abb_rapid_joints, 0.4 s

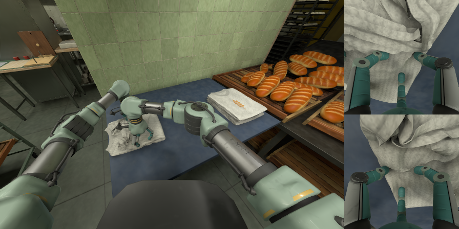R joints 82 -16 -95 57 116 -100 124, 494 171 28, 1 0 -100, 95 -33 0, 62, tips 0 -39 147, 34 20 147, -34 20 147. L joints 71 25 -59 55 103 -119 -45, 639 262 28, 0 0 -100, 33 94 0, 62, tips 0 39 147, 34 -20 147, -34 -20 147. Torso joints 323. Base. Head 0 42. Camera 111 2 564, 74 0 -67, 0 -100 0
T_ROB_R: MoveAbsJ [82.4,-15.9,-94.7,56.9,115.7,-100.4,123.5], vmax, fine, tool0;
T_ROB_R: g_MoveTo 62.4;
T_ROB_R: Set_thumb [0.0,-39.4,146.7];
T_ROB_R: Set_index [33.8,19.8,146.8];
T_ROB_R: Set_middle [-33.7,19.5,146.7];
T_ROB_L: MoveAbsJ [70.7,24.9,-59.4,54.9,103.1,-119.1,-45.3], vmax, fine, tool0;
T_ROB_L: g_MoveTo 62.4;
T_ROB_L: Set_thumb [0.0,38.8,146.6];
T_ROB_L: Set_index [34.1,-19.9,146.6];
T_ROB_L: Set_middle [-33.8,-20.0,146.8];
Set_torso [322.6];
Set_base [0.0,0.0,0.0];
Set_head [0.0,42.1];

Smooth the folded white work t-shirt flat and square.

T_ROB_R: MoveAbsJ [82.0,-18.2,-94.5,54.9,115.9,-100.2,123.7], vmax, fine, tool0;
T_ROB_R: g_MoveTo 62.2;
T_ROB_R: Set_thumb [0.0,-39.4,145.7];
T_ROB_R: Set_index [33.7,20.0,146.8];
T_ROB_R: Set_middle [-34.1,19.8,146.7];
T_ROB_L: MoveAbsJ [69.9,27.3,-59.0,56.8,103.6,-119.3,-45.8], vmax, fine, tool0;
T_ROB_L: g_MoveTo 62.2;
T_ROB_L: Set_thumb [0.0,39.3,146.5];
T_ROB_L: Set_index [34.5,-19.7,146.9];
T_ROB_L: Set_middle [-34.5,-19.8,146.6];
